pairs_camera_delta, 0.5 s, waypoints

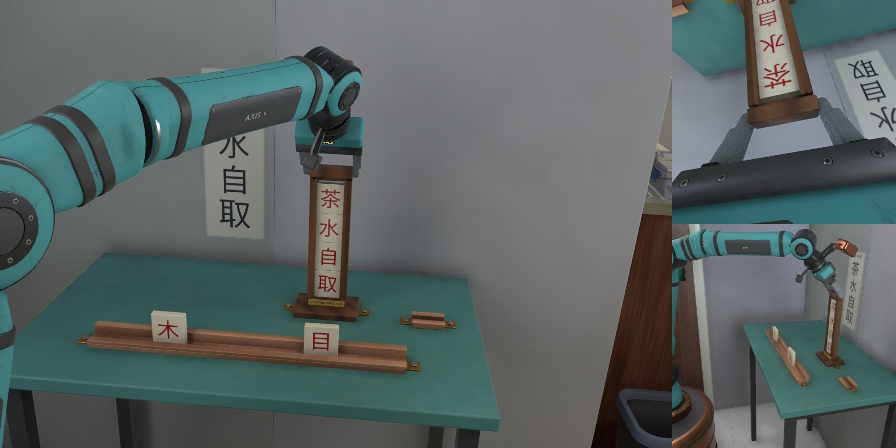R -8 -100 1166, 2 50 86, -100 -7 7, 78. Camera 612, 4 -93 -36

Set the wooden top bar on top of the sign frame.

position x=-1 y=+14 z=+5 grip=-9
